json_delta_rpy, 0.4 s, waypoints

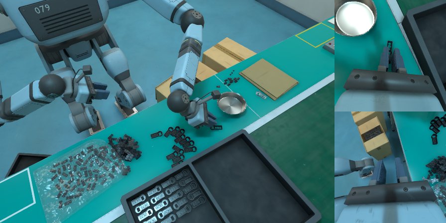R 486 -8 882, 8 81 -59, 99 -10 0, 26. L 773 292 801, 41 61 -68, 83 -56 0, 11. Camera 1045 -44 1452, -50 27 -82, 52 85 -3

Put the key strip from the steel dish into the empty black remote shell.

{"right": {"position": {"x": -0.3, "y": -0.2, "z": -0.7}, "rotation": {"roll": -0.1, "pitch": 0.4, "yaw": -0.4}}, "left": {"position": {"x": 20.4, "y": 30.7, "z": -14.3}, "rotation": {"roll": 0.0, "pitch": -0.1, "yaw": -0.6}, "grip": 0.10}}
